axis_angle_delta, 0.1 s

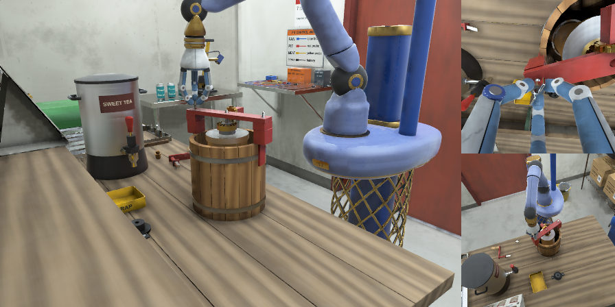R 487 -238 1096, 2 -5 -100, 51 86 -3, 13, tips 0 -15 147, 11 7 146, -13 8 147. Base. Camera 1057 656 1266, -59 -75 -31, -78 62 -2

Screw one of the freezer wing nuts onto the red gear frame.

position: 0.0 0.0 -0.7; gripper: 0.0; thumb: -0.1 1.2 -0.6; index: -0.6 -0.5 -0.3; middle: 1.1 -1.2 -0.8
base: 0.0 0.0 0.0
